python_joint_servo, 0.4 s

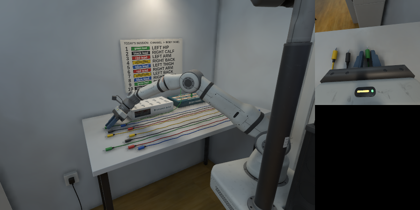R joints -45 52 62 57 50 90, 514 655 15, -16 75 -64, 98 22 0, 23. Torso joints 270. Base. Camera -399 573 427, 92 -22 -32, -24 -97 -4
arm.servo_j([-0.783, 0.909, 1.087, 1.001, 0.875, 1.564])
arm.gripper.move(0.023)
torso.move(0.270)
base.move(0.000, 0.000, 0.000)

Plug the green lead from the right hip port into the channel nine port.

arm.servo_j([-0.783, 0.909, 1.086, 1.002, 0.876, 1.564])
arm.gripper.move(0.000)
base.move(0.000, 0.000, -0.001)
